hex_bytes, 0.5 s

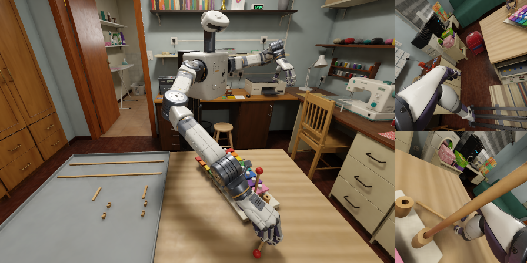R 192 501 323, 13 98 -16, 75 -20 -63, 18, tips 15 31 124, 24 63 125, 6 63 125, -10 40 66, -22 39 60. L 512 224 1103, 0 100 0, -42 0 91, 96, tips 15 12 123, 21 -106 124, 4 -106 125, -13 -107 122, -28 -104 102. Base. Camera 533, 0 45 89, 100 1 0

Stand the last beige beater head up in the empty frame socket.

8077E188F7F87E780BD658008208008007DB7FB8007E0800800800800800800800800800800800800800000800800800800800800800800800800800800800800800800800800
